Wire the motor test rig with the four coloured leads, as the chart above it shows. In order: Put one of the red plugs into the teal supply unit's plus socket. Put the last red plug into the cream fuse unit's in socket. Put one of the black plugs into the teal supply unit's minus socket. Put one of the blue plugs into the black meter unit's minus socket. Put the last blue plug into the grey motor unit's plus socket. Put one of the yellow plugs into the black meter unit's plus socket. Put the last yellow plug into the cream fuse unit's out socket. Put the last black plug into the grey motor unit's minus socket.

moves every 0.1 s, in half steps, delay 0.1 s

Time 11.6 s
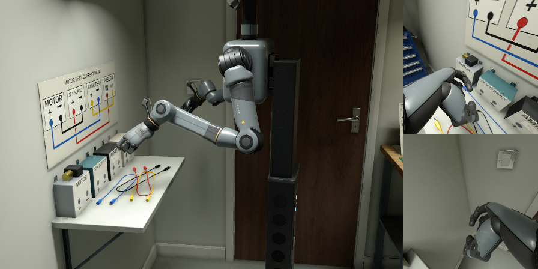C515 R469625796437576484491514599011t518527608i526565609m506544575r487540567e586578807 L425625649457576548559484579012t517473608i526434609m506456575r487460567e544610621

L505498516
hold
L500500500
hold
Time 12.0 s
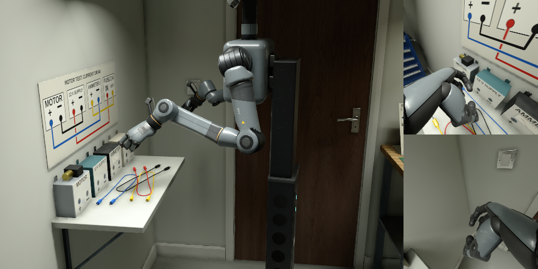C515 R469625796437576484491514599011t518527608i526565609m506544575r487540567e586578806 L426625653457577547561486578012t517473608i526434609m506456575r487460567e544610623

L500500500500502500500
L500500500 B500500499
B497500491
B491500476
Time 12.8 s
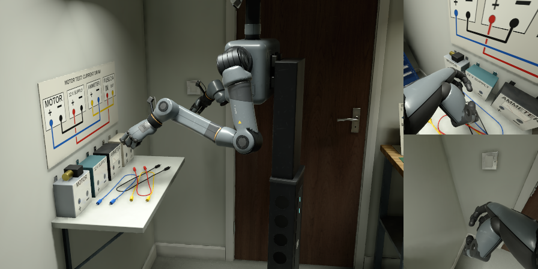C515 R486625804436577491503514599011t518527608i526565609m506544575r487540567e604578801 L427625667463577552570486570012t517473608i526434609m506456575r487460567e542610623

R500498500 B477502433
B479501439
B482501452
R496502499 L498502499 B487501465
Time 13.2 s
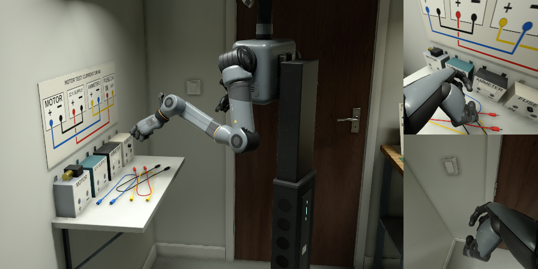C515 R520625813436576504522514596011t518527608i526565609m506544575r487540567e634578786 L435625690473577559582486555012t517473608i526434609m506456575r487460567e538610624

B494500481
L496502499
R492502502 L494502500
hold
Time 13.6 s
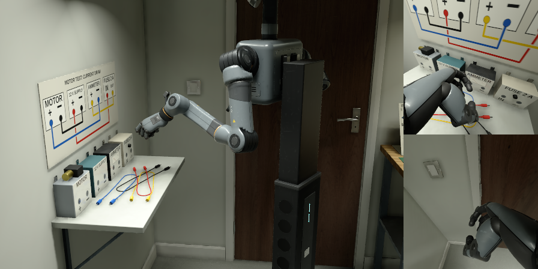C515 R532625814436576509529514595011t518527608i526565609m506544575r487540567e644578780 L439625697477577560586486549012t517473608i526434609m506456575r487460567e537610625

L499500498
R503498497500498500500
hold
R500500500500500500500
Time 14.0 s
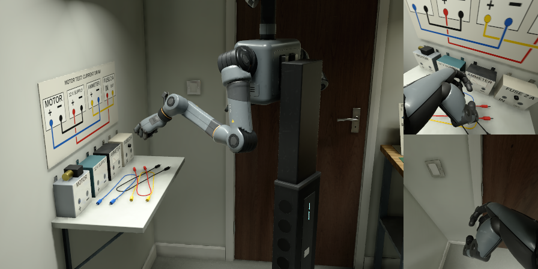C515 R530625814436577508528514595011t518527608i526565609m506544575r487540567e643579780 L438625697478577560586486550012t517473608i526434609m506456575r487460567e537610625

hold
R498500501
R500500500
L500512506497500499500
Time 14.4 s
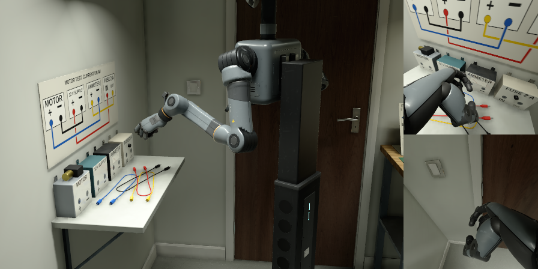C515 R530625814436577508528514595011t518527608i526565609m506544575r487540567e643579780 L438625697478577560586486550012t517473608i526434609m506456575r487460567e537610625

L497534518491502499500
L494558533484502497500
L490578547479502494500
L488590556477502493500e451512538
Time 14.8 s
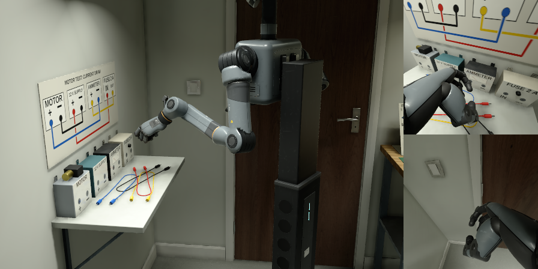C515 R531625814436577508528514595011t518527608i526565609m506544575r487540567e643579780 L438632700479581555586488549012t517473608i526434609m506456575r487460567e534611628

L489594558474504491500e440508535
L490590549477504493500e438504530
L493584538482502495500e454502529
L494572523489500497500e474500525
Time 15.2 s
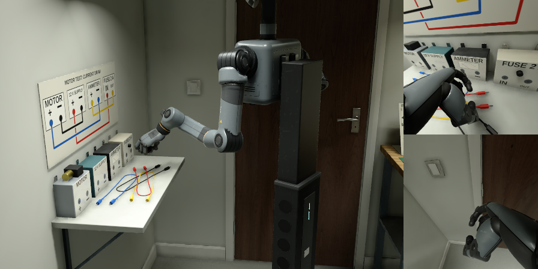C515 R531625814436577508528514595011t518527608i526565609m506544575r487540567e643579780 L436652711485590540587492549012t517473608i526434609m506456575r487460567e523613636

L498556513
L500534506
L501514502500502500500
hold
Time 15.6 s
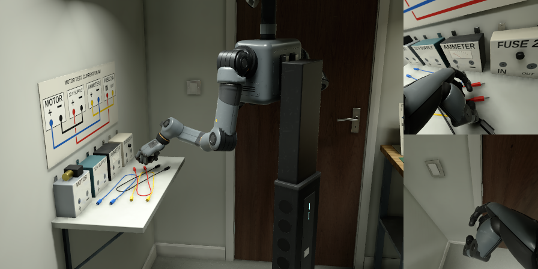C515 R531625814436577508528514595011t518527608i526565609m506544575r487540567e643578780 L435665715487593535587494549012t517473608i526434609m506456575r487460567e519613640

L499500498500500500500
hold
hold
L499502503
L494518508
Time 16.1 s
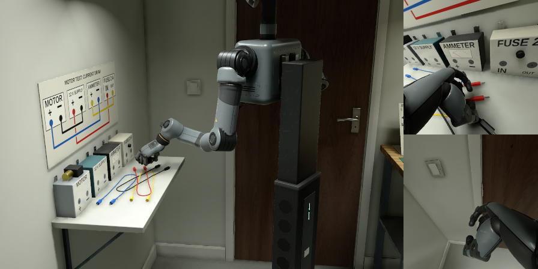C515 R531625814436577508528514595011t518527608i526565609m506544575r487540567e643579780 L435665715487593535587494549012t517473608i526434609m506456575r487460567e519613640

L489536512500498500500
L490542509
L495534506
L498520501
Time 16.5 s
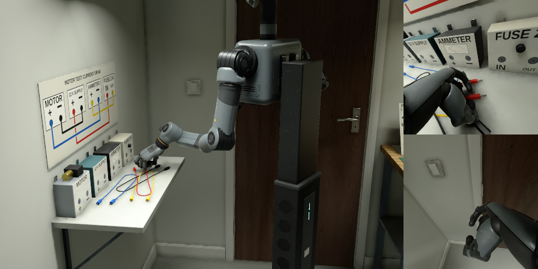C515 R531625814436577508528514595011t518527608i526565609m506544575r487540567e643579780 L433671716487593535587494550012t517473608i526434609m506456575r487460567e518614643

hold
L502502499
hold
R498500501
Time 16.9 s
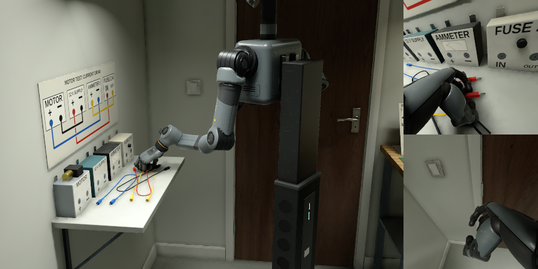C515 R531625814436577508528514595011t518527608i526565609m506544575r487540567e643578780 L433673717487593535587494550011t518473608i526434609m506456575r487460567e517614643

L500504500
L500508500
hold
Lt499500500
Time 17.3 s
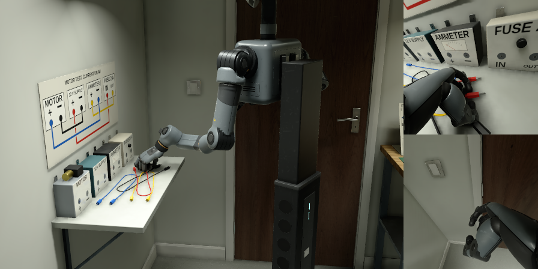C515 R531625814436577508528514595011t518527608i526565609m506544575r487540567e643579780 L433673717487593536587494550011t518473608i526434609m506456575r487460567e517614643

hold
hold
Lt499496500i499505500
hold
